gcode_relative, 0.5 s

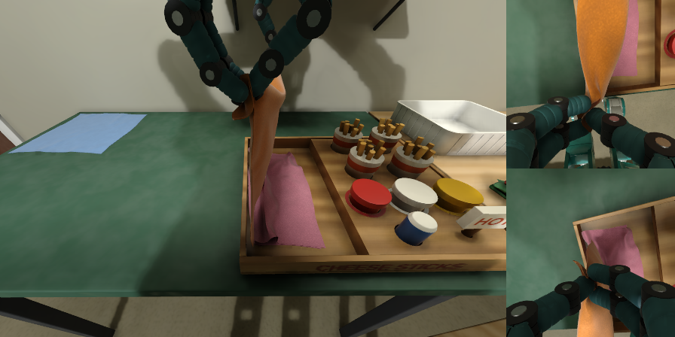R 541 -43 235, 3 17 -98, -17 -97 -17, 0, tips 0 -5 143, 12 6 146, -12 6 145. L 347 3 235, 0 0 -100, -17 -99 0, 0, tips 0 4 142, 12 -8 145, -12 -7 144. Base. Head 0 40. Camera 193 0 273, 76 0 -64, 0 -100 0

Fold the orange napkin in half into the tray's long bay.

T1 G91 G1 X0.1 Y-0.3 Z-4.5
T2 G91 G1 X0.1 Y-0.9 Z-4.4
